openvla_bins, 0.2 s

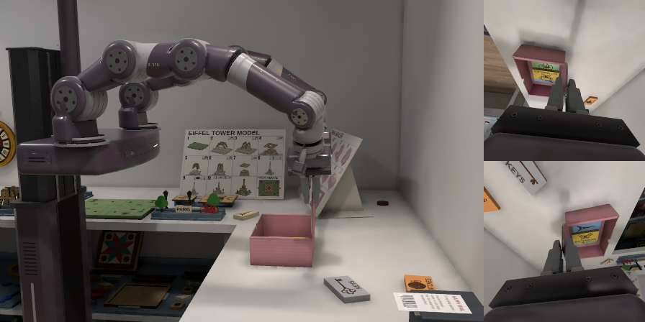R 163 82 1207, 12 85 50, -98 3 19, 12. L 213 36 1518, -4 97 -26, 98 -1 -19, 12. Base. Camera 1208, -2 -99 -15

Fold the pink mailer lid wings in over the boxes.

127 128 128 128 128 128 22 128 128 128 128 128 128 21 128 128 128
